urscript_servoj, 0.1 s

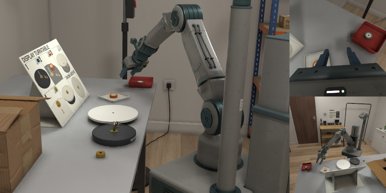R joints 20 37 1 85 27 16 -36, 758 -204 98, 69 -8 -72, -12 -99 0, 52. Torso joints 330. Base. Camera -662 1036 580, 69 -66 -30, -69 -73 2
servoj([0.3446, 0.6433, 0.0252, 1.4853, 0.4770, 0.2864, -0.6229])
rq_move(135)
set_torso([0.330])
set_base([0.000, 0.000, 0.0000])

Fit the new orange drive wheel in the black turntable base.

servoj([0.2954, 0.5937, 0.0494, 1.5976, 0.4706, 0.2371, -0.6188])
set_base([0.000, 0.000, -0.0001])
